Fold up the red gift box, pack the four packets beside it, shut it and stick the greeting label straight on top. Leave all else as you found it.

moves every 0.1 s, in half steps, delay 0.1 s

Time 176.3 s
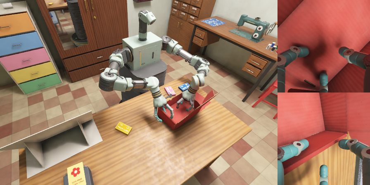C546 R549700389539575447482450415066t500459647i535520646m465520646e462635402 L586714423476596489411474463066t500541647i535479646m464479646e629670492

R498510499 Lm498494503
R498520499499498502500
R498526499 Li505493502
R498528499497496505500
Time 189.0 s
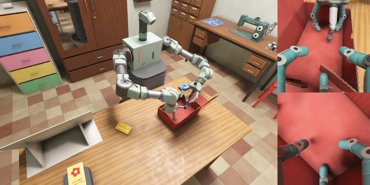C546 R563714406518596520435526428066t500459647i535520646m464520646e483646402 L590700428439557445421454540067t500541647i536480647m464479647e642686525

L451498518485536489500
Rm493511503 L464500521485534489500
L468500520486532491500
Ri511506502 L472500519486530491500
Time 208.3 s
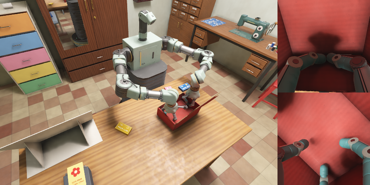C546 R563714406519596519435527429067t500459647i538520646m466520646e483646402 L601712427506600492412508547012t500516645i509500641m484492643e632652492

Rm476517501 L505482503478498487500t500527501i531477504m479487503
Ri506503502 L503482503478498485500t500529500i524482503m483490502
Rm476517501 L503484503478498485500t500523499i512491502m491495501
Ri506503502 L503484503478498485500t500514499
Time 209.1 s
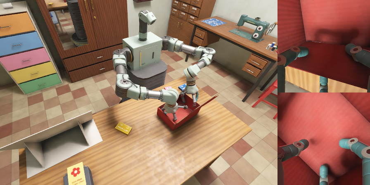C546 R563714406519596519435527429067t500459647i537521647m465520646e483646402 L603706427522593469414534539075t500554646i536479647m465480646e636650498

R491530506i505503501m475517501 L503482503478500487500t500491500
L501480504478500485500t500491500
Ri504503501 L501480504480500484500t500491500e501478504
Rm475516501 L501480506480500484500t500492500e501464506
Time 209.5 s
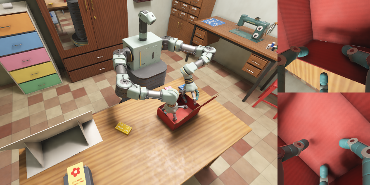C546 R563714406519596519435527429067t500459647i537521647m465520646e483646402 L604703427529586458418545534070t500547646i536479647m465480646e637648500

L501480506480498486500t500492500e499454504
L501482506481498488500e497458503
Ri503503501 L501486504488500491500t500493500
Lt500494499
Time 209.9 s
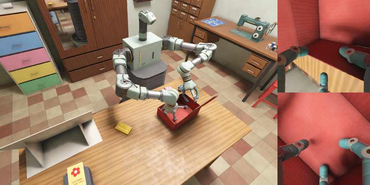C546 R563714406519596519435527428067t500459647i537520647m465520646e483646402 L604700428536578449421555528067t500543647i536479647m465480646e637642500

Lt500494499
L502498501500500500500t500494499
Rm476517501
Ri502504501 Lt500494499
L502500501499496502500t500493499
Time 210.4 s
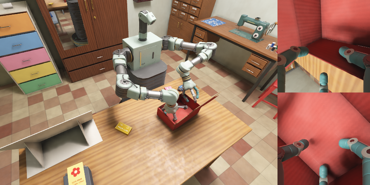C546 R563714406519596519435527428066t500459647i537520647m465520646e483646402 L604699428537576447422556527067t500542647i536479647m465480646e637640500

L503500505497492505500e500498502
L506502507496488507500t500493498
L506502509494486508500e501492504
Ri501504501 L506502509492486508500e501498504
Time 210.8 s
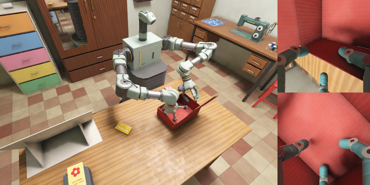C546 R563714406519596519436527428067t500459647i537520647m465520646e483646402 L604700428537576447420555523066t500541647i536479647m465480646e637640501

L506502509492484508500
Rm476518501 L506502509492484510500
L506502509494486510500e503502505
L506502507496490507500
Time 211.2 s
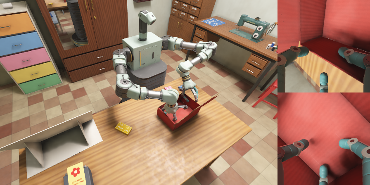C546 R563714406519596519436527428067t500459647i537520647m465520646e483646402 L605700429538575446416552513066t500541646i536479647m465480646e637640501

Lt500495499
Ri500504501 L505506505
L505516503501500498500e500500498
L505524503503502497500
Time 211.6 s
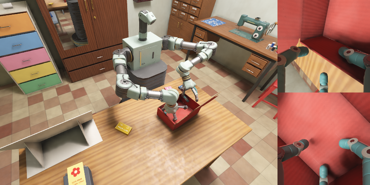C546 R563714406519596519436527428067t500459647i537521647m465520646e483646402 L605700429538575446413549508066t500541646i536479647m465480646e638640502

L505528503505504495500
L505530503505504495500t500497500
Rm477518501 L507532504505504495500
Ri499504501 L509536504507504496500t500498501
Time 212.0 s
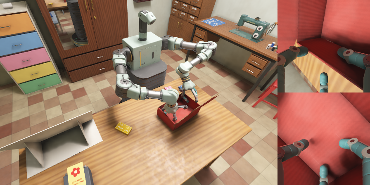C546 R563714406519596519436527428067t500459647i537521647m465520646e483646402 L605703429538574445414551509066t500539646i537478647m465480646e637640501

L511538504509506496500t500499501i497504500
L511540504t500500501i494506500
Ri498503501m476517501 L511540504511504495500i491508500
L511542504t500499500i490511501
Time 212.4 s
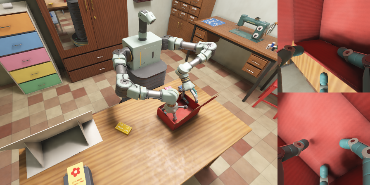C546 R563714406519596519436527428067t500459647i537521647m465521646e483647402 L605705430538573443416553512071t500539647i543472646m465480646e637641501

L511544504512500499500t500498500i492510502e496508493
Ri497503501 L511542502t500495499i494508501m504502499e496508493
Rm476516502 Lt500493499i491509501m508504499e496508493
Li487508500
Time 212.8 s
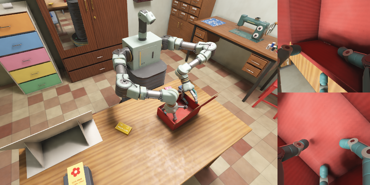C546 R563714406519596519436527428067t500459647i537521647m465520646e483647402 L605707429538572442417554513074t500539647i548472646m465480646e637641501

Ri498504500 Lt500494498i488503499m506503499
Rm478518501 L511512510t500496499i492501499m502502499
Lt500498499i495500499m499499500
Rm477519501 L511510510t500499500i496499500m496498501
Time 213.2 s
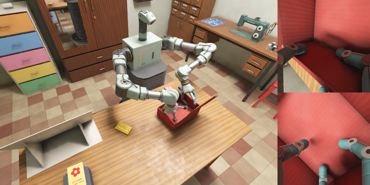C546 R563714405519596519436527428066t500459647i536520647m464519646e483646402 L605710429538575445416553515060t500536646i543479646m473484645e636642500

Lt500501500i497498500m495497501
R492522508t500494500i503508500m472522499 L508508508i497498500
R489498507t500486500i512513500m463527495 L500504500505506495500t500509501i502495500m491495501
R489468505t500478500i522519499m454532491 L490492494508510492500t500520501i508491500m482490501
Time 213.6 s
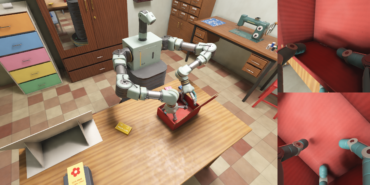C546 R563714406519596520436527428069t500456647i537521646m464520646e483646402 L605710429538575446416553515066t500537646i544479646m468481646e636642499

R488430503i525518498m456530488 L485472489508512490500t500524500i511490500m478487500
R489390498501504498500i513506499 L483448488507512494500t500525500i511491500m483490500
R481358496502514500500i502497500m490506493 L486426491508508500500t500523499i508494500
R466362496503532505500i497494501m501499500 L492408494514504509500t500514498i503498500
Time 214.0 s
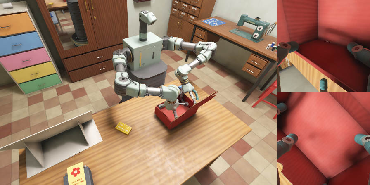C546 R562703406518596520435527430137t500436647i559538646m419551637e481641402 L603705427538576447420555522109t500563647i555468647m447469647e634638497

R446404490505556511500i497495501m514491507 L500406492531500519500t500502500i499500500
R428454482508578517500m521485509 L503416497539488534500t500495501i499501500
R418490476509594521500m521485508 L500442518530460542500
R414502475509598521500m514489505 L496470546513430546500t500496500
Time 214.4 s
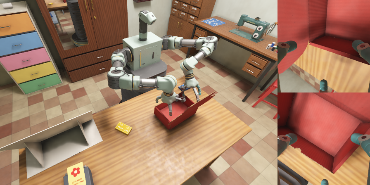C546 R553688403519597517414524455122t500436647i556533647m434541643e474631403 L603691426529587461413541527114t500567647i556468647m445468647e633628500

R415504477509600521500 L497490568500408543500
R413504479509600521500 L500498578495398540500
R415504479509600522500 L501500582493394541500
R415504477509600522500m501499500 L500502580494394538500
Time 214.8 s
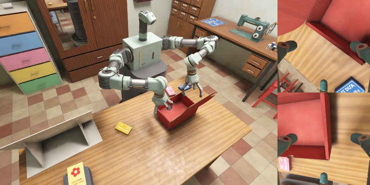C546 R539689399515598512402514511114t500436647i556533647m444533647e461631403 L603689437522594475404517480113t500564646i556468647m445468647e636628503

R414504475509600521500 L500502580494392538500
R414504475506600519500 L500502578496392536500
R413504477504600516500 L500502578497392531500
R415504477502600516500 L500502578500390527500e525540537
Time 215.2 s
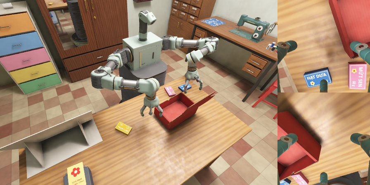C546 R524690394510599510423502563113t500436647i556533647m444532647e451631404 L602690450514598483432497427113t500564646i556468647m445468647e641634511

R415504477501602514500 L500502578504390526500e523542536
R415506477501602514500 L500504578505388523500e520546534
R415512477501602512500 L501514574507388523500e518548535
R417518478499602513500 L500528572510390518500
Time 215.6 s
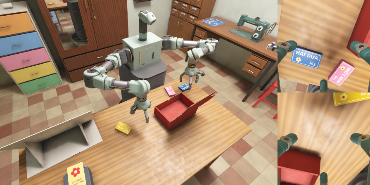C546 R510691389506600505471497596113t500436647i556532647m444532647e440633407 L602691463507599491489492401113t500564646i556468647m445468647e645640518

R419526478498602511500 L500542570510398516500
R419532478496596509500 L500552570511412512500
R408542474496582507500 L499554568506442509500
R403546473497562507500 L499546560
